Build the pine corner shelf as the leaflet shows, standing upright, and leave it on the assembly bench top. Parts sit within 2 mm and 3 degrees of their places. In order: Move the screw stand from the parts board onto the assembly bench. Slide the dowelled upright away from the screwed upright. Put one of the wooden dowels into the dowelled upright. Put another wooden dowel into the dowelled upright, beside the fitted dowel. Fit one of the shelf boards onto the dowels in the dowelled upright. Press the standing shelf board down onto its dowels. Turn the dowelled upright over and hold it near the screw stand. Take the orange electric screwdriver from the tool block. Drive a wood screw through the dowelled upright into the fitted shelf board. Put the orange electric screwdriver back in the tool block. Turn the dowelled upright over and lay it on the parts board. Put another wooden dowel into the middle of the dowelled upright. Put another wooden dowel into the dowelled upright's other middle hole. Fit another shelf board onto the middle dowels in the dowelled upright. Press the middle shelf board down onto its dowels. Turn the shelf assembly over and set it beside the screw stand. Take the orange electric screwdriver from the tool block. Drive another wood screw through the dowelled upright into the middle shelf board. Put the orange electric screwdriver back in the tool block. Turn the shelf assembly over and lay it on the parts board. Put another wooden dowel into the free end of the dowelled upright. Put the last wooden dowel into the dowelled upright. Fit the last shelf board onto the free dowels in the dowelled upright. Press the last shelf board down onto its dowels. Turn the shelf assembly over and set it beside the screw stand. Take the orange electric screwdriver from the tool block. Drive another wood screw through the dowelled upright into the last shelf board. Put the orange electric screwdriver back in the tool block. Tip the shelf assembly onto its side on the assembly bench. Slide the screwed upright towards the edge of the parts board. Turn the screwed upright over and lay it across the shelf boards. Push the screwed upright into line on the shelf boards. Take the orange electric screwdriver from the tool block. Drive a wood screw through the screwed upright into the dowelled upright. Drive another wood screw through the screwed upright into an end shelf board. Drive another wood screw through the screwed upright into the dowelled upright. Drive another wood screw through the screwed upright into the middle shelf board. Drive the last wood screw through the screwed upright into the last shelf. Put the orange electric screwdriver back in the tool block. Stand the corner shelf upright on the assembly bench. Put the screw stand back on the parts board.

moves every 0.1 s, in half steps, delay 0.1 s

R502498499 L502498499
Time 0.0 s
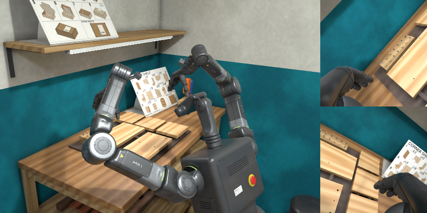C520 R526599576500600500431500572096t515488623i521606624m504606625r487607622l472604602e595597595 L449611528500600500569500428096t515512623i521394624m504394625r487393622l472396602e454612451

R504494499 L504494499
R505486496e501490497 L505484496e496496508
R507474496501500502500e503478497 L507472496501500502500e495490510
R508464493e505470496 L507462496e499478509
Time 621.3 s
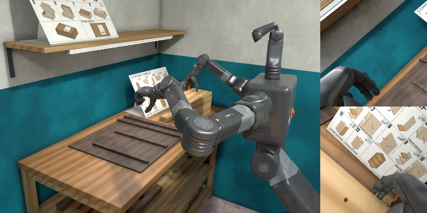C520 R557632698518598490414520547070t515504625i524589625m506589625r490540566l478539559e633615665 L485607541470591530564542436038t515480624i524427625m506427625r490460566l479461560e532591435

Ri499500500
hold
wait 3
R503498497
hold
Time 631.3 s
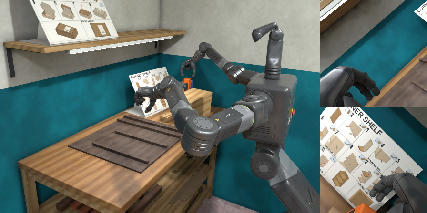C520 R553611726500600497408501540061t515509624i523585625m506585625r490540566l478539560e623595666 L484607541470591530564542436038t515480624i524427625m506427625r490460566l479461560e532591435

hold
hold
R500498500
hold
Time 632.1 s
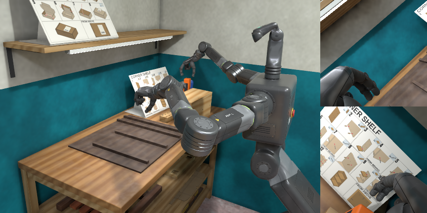C520 R553611726500600498408501540067t515505625i524589626m506587625r490540568l479539561e621593666 L485607541470591530564542436038t515480624i524427625m506427625r490460566l479461560e532591435

Rt500485498i498514498m498517500r497553552l494540547
Rr498565530l491561530
Rm499505499r500539507l494552507
Rr501517498l498531493
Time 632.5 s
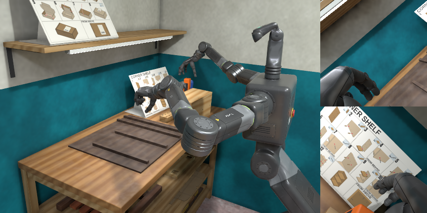C520 R553611726500600498408501540096t515489623i521605624m504605626r487595624l472584609e621593666 L485607541470591530564542436038t515480624i524427625m506427625r490460566l479461560e532591435

Rr500507498
R502502499t500507501i500493501m500497500r500500499l501495502
R503522497502500499500t500509501i500491501m500492500r500492499
R503544497504500499500t500508501i500492501m500488500r500488500
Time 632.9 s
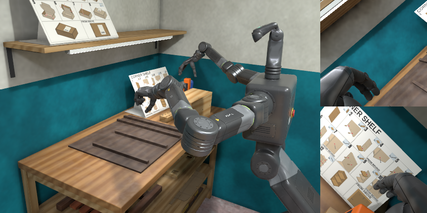C520 R553612726500600498408501540096t515492624i521601625m504605625r488603622l472598605e621593666 L485607541470591530564542436038t515480624i524427625m506427625r490460566l479461560e532591435

R503560497t500506500i500494500m500489500r500495500l500500501
R502564499t500505500i500494500m500495500r500496500l500499501
R504564499501500502500t500503500i500498500m500499500
R502562499t500513501i500493501m500497500
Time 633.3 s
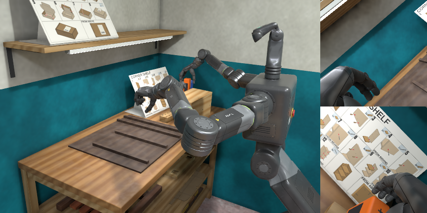C520 R553625726501600500408501540077t515500624i521592625m504593625r488594621l472594607e624602666 L485607541470591530564542436038t515480624i524427625m506427625r490460566l479461560e532591435

R501554497t500502500i500499500m500498500
R501544497
R501524497
hold
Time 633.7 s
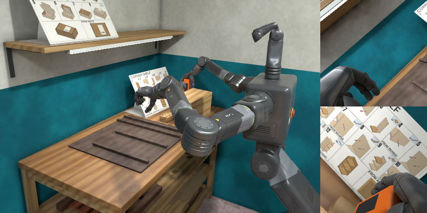C520 R553636726500600500408500540072t515504624i521591625m504591625r488592621l472593608e627609665 L485607541470591530564542436038t515480624i524427625m506427625r490460566l479461560e532591435

Rt500499500
hold
R502498499
hold
Rt500505500i500494500m500495500r500494500l500497501
hold
Rt500505500i500494500m500495500r500495500l500496501
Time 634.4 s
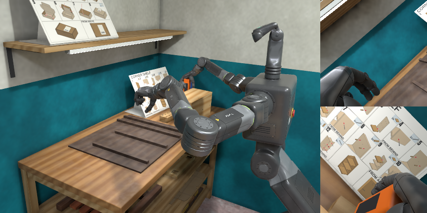C520 R553636726500600500408500540069t515505624i521588625m504589625r488589621l472592608e627609665 L485607541470591530564542436038t515480624i524427625m506427625r490460566l479461560e532591435

Rt500505500i500494500m500495500r500495500l500493501
Rt500505500i500494500m500495500r500495500
Ri500495500m500495500r500495500l500495500
Rt500504500i500495500m500495500r500495500l500496500
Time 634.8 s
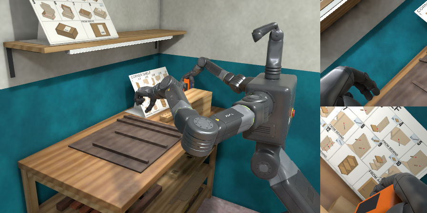C520 R553636726500600500408500540056t515511624i521581625m504583625r488583621l472584610e627609665 L485607541470591530564542436038t515480624i524427625m506427625r490460566l479461560e532591435

Rt500504500i500495500m500495500r500495500l500496500
Rt500504500i500495500m500495500r500495500l500496500
Rt500504500i500495500m500495500r500495500l500496500
Rt500504500i500495500m500495500r500495500l500496500
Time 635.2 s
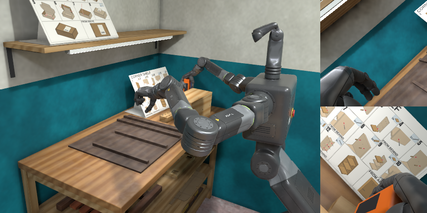C520 R553636726500600500408500540046t515515624i521575625m504577625r488577621l472579609e627609665 L485607541470591530564542436038t515480624i524427625m506427625r490460566l479461560e532591435

Rt500504500i500501500m500495500r500495500l500496500
Rt500499500i500499500m500499500r500495500l500495500
Rt501509499i499494499m500497499r500496500l500495500
Rt502520496i499488498m500494498
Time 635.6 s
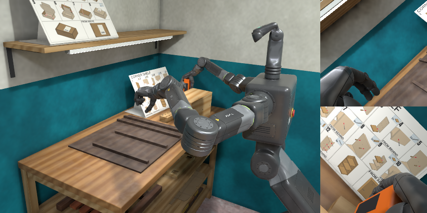C520 R553636726500600500408500540042t515517624i521575625m504574626r488571621l472574609e627609665 L485607541470591530564542436038t515480624i524427625m506427625r490460566l479461560e532591435

Rt502528493i499485497m500492498
Rt502525493m500492497r500496499
Rt502526493i500482496m500489497l500497500
hold
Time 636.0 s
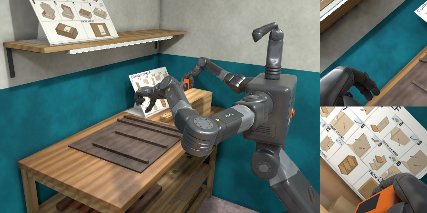C520 R553636726500600500408500540036t515522624i521573625m504573625r488570621l472571609e627609665 L485607541470591530564542436038t515480624i524427625m506427625r490460566l479461560e532591435

hold
Rt501526492
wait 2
R503496497
hold
R503496497
hold
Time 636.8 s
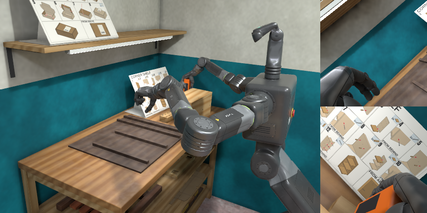C520 R553636726500600500408500540036t515521624i521573625m504573625r487569621l472569609e628610665 L485607541470591530564542436038t515480624i524427625m506427625r490460566l479461560e532591435

hold
R503468497
R501440497
R502410499
R500398494499498498500
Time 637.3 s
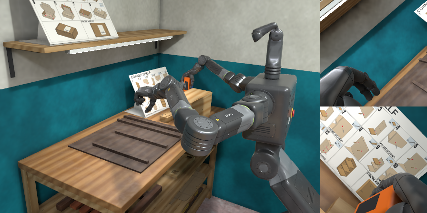C520 R553631726500600500408500540036t515521624i521573626m504573625r487569621l472568609e627607666 L485607541470591530564542436038t515480624i524427625m506427625r490460566l479461560e532591435

R492392482499494498500
R480400467499488498500
R464422445500484500500
R451446424500480500500
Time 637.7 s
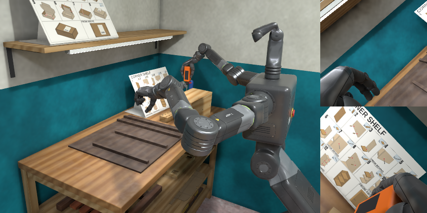C520 R551611723501600500407501536036t515521624i521572626m504573625r487569621l472568609e621595666 L485607541470591530564542436038t515480624i524427625m506427625r490460566l479461560e532591435

R444466411500480500500t500526492m501490497
R444478409500480500500
R443492408500480500500e478516486
R444504409500480500500e476516487
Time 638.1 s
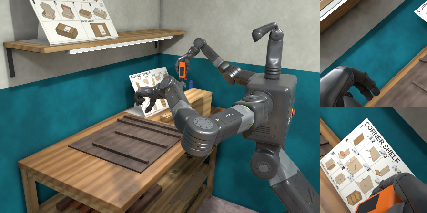C520 R540603706501600500403501522036t515521624i521572626m504573625r487569621l472568609e615595663 L484607541470591530564542436038t515480624i524427625m506427625r490460566l479461560e532591435

R446516411498482501500
R447528414498482501500
R456544428498482501500
R467554446498484501500
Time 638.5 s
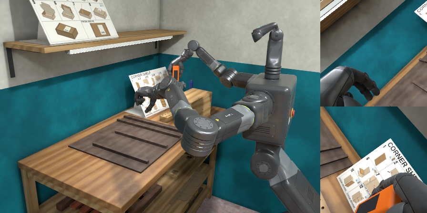C520 R528607688501600500400501509036t514521624i521572626m504573625r487569621l472568609e610600660 L485607541470591530564542436038t515480624i524427625m506427625r490460566l479461560e532591435

R484556472500490500500
R496548489500494500500
R504526499
R504506501
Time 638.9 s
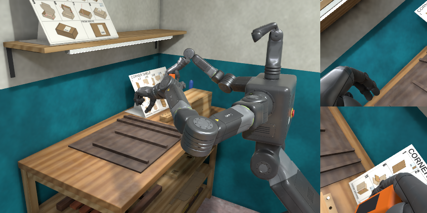C520 R523618680501600500400501500036t514521624i521572626m504573625r487569621l472568609e609608658 L484607541470591530564542436038t515480624i524427625m506427625r490460566l479461560e532591435

hold
hold
R501510502501500504500
R499524503502500506500
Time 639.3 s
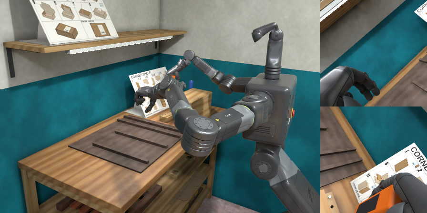C520 R523620680501600500400501500036t514521624i521572626m504573625r487569621l472568609e610609658 L485607541470591530564542436038t515480624i524427625m506427625r490460566l479461560e532591435

R501530504501500504500
R501522502501500504500
R503512501
R502500499
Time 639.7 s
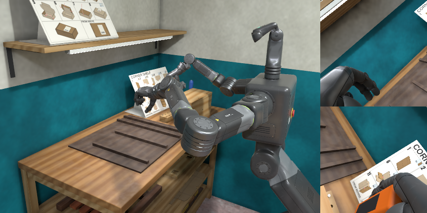C520 R523626681498600501400498500036t514521624i521572626m504573625r487569621l472568609e612613658 L484607541470591530564542436038t515480624i524427625m506427625r490460566l479461560e532591435

hold
hold
R502498499
R502502499
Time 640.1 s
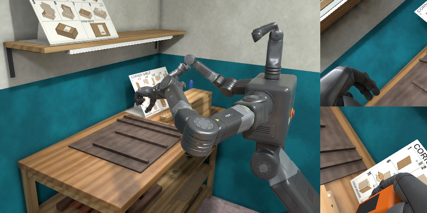C520 R523626681498600501400498500036t514521624i521572626m504573625r487569621l472568609e612613658 L484607541470591530564542436038t515480624i524427625m506427625r490460566l479461560e532591435

R502504499
R504506499
hold
Rt502527493
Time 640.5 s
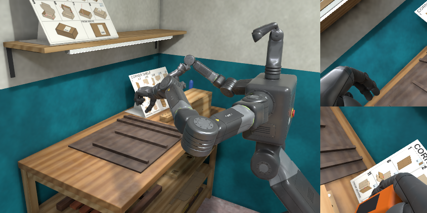C520 R523627681497600501400497500036t514521624i521572625m504573625r487569621l472568609e612614658 L485607541470591530564542436038t515480624i524427625m506427625r490460566l479461560e532591435

hold
hold
hold
hold
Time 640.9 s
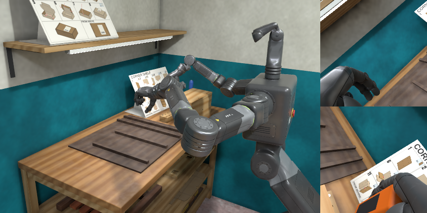C520 R523627681497600501400497500036t514521624i521572625m504573625r487569621l472568609e612614658 L484607541470591530564542436038t515480624i524427625m506427625r490460566l479461560e532591435

hold
hold
hold
R502480499
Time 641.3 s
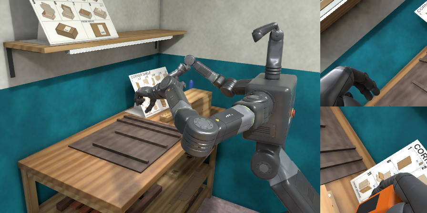C520 R523627681497600501400497500036t514521624i521572625m504573625r487569621l472568609e612614658 L485607541470591530564542436038t515480624i524427625m506427625r490460566l479461560e532591435

R502450499
R502414499t503527492m500490497
R504396499
R509386495
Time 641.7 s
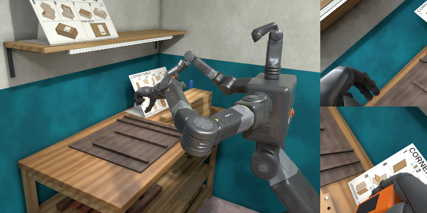C520 R523619681498600501400498500036t514521624i521572626m504573625r487569621l472568609e610609659 L484607541470591530564542436038t515480624i524427625m506427625r490460566l479461560e532591435

R516386490
R523388488
R533392485
R542398479501500497500
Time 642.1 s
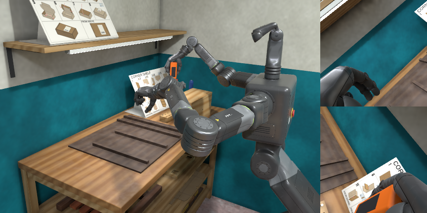C520 R525595679498600501400498500036t515521624i521572626m504573625r487569621l472568609e606595659 L484607541470591530564542436038t515480624i524427625m506427625r490460566l479461560e532591435

R552402474
R561410468e527454512
R571418465e550454521
R583432463e564460527
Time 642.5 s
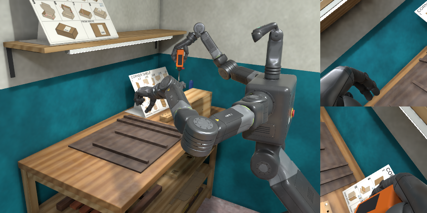C520 R535576674499600501400499500036t515521624i521572626m504573625r487569621l472568609e608585660 L484607541470591530564542436038t515480624i524427625m506427625r490460566l479461560e532591435

R589452459e577472528
R594480455e593484531
R594506453e610496530
R576540463497500499500e601516524
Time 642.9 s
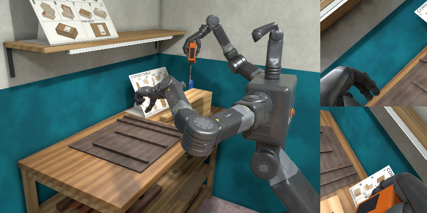C520 R553566666498600502400498500036t515521624i521572626m504573625r487569621l472568609e624579666 L485607541470591530564542436038t515480624i524427625m506427625r490460566l479461560e532591435

R552562474e582534516
R525568487
R509550495
R501528497
